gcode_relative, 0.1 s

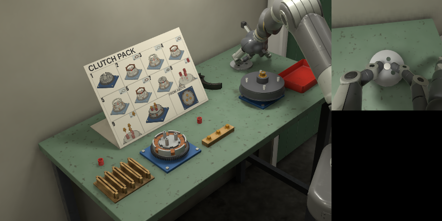R 598 -561 33, 50 -31 -81, -53 -85 0, 15, tips 0 -19 176, 30 120 161, 0 19 178, -30 124 157. Base. Camera 56 1055 897, 42 -72 -55, -88 -46 -7

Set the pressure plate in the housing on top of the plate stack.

G91 G1 X0.1 Y1.6 Z5.3 A0.0 B0.0 C0.2 S0.1
M100 (index) 0.0 -2.5 1.6
M100 (ring) 0.0 -2.1 2.0
